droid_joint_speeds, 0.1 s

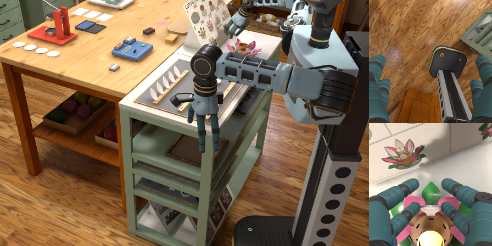R joints 69 116 -92 74 -74 48 -89, 243 -781 975, 31 -28 -91, -71 -71 -2, 28, tips 19 -22 131, 19 22 131, -19 23 131, -19 -22 131. L joints -15 128 26 99 -53 90 -53, 431 348 1190, 0 0 -100, 24 -97 0, 112, tips 19 66 131, 19 -66 131, -19 -66 131, -19 66 131. Torso joints 738. Base. Camera 490 1308 1918, -1 -81 -59, -100 -1 3

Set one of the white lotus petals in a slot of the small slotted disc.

[-0.01, 0.11, -0.02, 0.15, -0.01, -0.04, 0.03, 0.75, 0.000, 0.000, 0.000, 0.000, 0.000, 0.000, 0.000, 0.000, 0.000, 0.000, 0.000, 0.000, 0.00, 0.00, 0.00, 0.00, 0.00, 0.00, 0.00, 0.00, 0.000, 0.000, 0.000, 0.000, 0.000, 0.000, 0.000, 0.000, 0.000, 0.000, 0.000, 0.000, 0.000, 0.000, 0.000, 0.00]
